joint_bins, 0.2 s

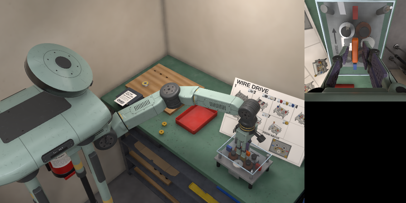R joints 13 105 89 62 77 98 10, 676 -449 133, 0 0 -100, -100 -7 0, 34. Torso joints 615. Camera -168 -1031 1335, 42 62 -66, 77 -63 -10

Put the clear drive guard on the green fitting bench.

128 128 128 128 128 128 128 0 128
